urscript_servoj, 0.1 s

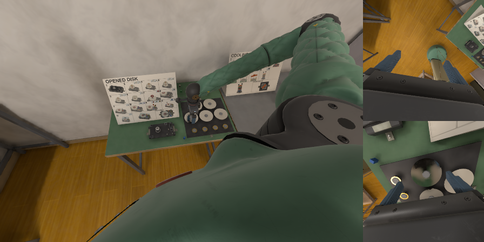R joints 85 68 -125 128 -118 61 0, 500 -349 68, 0 0 -100, 93 -38 0, 110. L joints 160 77 -134 118 113 -106 38, 548 499 642, 0 0 -100, 0 -100 0, 110. Torso joints 870. Base. Head -32 58. Camera 119 -35 769, 45 -28 -85, -52 -85 0
servoj([1.4897, 1.1871, -2.1793, 2.2273, -2.0654, 1.0684, -0.0007]) # right
rq_move(0) # right
servoj([2.7875, 1.3522, -2.3323, 2.0546, 1.9718, -1.8515, 0.6660]) # left
rq_move(0) # left
set_torso([0.870])
set_base([0.000, 0.000, 0.0000])
set_head([-0.5507, 1.0083])

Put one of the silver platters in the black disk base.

servoj([1.4896, 1.1864, -2.1779, 2.2198, -2.0608, 1.0659, -0.0082]) # right
set_base([0.000, 0.000, 0.0001])
set_head([-0.5481, 1.0068])
